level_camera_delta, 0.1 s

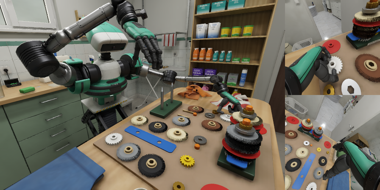R 9 66 486, 0 100 0, 71 0 -70, 96, tips 15 -12 123, 21 106 124, 4 106 125, -13 107 122, -28 104 102. L 447 386 659, -27 90 -33, -77 1 64, 27, tips 16 -18 106, 16 -75 107, 6 -44 74, -10 -40 66, -21 -39 59. Base. Camera 413, -1 35 94, 100 3 0

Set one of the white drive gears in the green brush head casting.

R500500500 L500502501t500500500i500500500m500500499r500500500l500500500
